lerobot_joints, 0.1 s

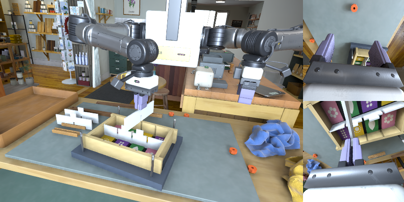R joints 93 19 -99 87 -87 82 -94, 555 -38 208, 0 0 -100, -31 -95 0, 4. L joints 101 61 -102 116 94 -86 -45, 461 300 251, 0 0 -100, 98 -17 0, 77. Torso joints 531. Base. Camera 1085 98 454, -91 -17 -39, -21 98 6
{"right_j1.pos": 93.0, "right_j2.pos": 18.6, "right_j3.pos": -99.0, "right_j4.pos": 86.8, "right_j5.pos": -86.5, "right_j6.pos": 82.4, "right_j7.pos": -93.9, "right_grip.pos": 4, "left_j1.pos": 101.1, "left_j2.pos": 60.9, "left_j3.pos": -101.5, "left_j4.pos": 116.2, "left_j5.pos": 94.0, "left_j6.pos": -86.0, "left_j7.pos": -45.4, "left_grip.pos": 82, "t1.pos": 531.2, "forward.pos": 0.0, "left.pos": 0.0, "turn_left.pos": 0.0}

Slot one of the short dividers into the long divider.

{"right_j1.pos": 90.6, "right_j2.pos": 14.2, "right_j3.pos": -100.7, "right_j4.pos": 82.5, "right_j5.pos": -88.0, "right_j6.pos": 79.4, "right_j7.pos": -101.1, "right_grip.pos": 0, "left_j1.pos": 101.2, "left_j2.pos": 60.9, "left_j3.pos": -101.5, "left_j4.pos": 116.2, "left_j5.pos": 94.0, "left_j6.pos": -86.0, "left_j7.pos": -45.4, "left_grip.pos": 82, "t1.pos": 530.6, "forward.pos": 0.2, "left.pos": 0.1, "turn_left.pos": 0.0}
